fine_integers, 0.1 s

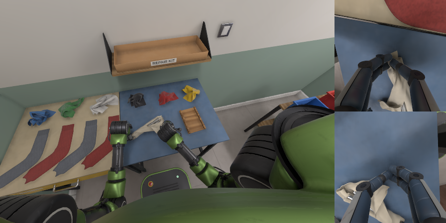R 388 -87 814, 0 0 -100, -96 27 0, 0, tips 0 -4 145, 12 4 146, -12 4 147. L 433 163 811, -15 -1 -99, 99 7 -15, 0, tips 0 7 146, 12 -4 147, -12 -7 148. Base. Camera 98 -16 1604, 51 -12 -85, -23 -97 0
38831,-8728,81397,-18948,25045,-43,0,0,-420,14474,1152,375,14600,-1152,368,14660,43311,16307,81143,-20637,-22242,1618,0,0,683,14629,1152,-389,14708,-1151,-664,14777,0,0,0

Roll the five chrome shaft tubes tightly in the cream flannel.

38668,-8797,80883,-19144,24917,-12,0,0,-306,14487,1152,241,14573,-1152,163,14593,43142,16301,80942,-20632,-22238,1633,0,0,-1244,13579,1152,971,14080,-1151,935,14006,9,-3,-1
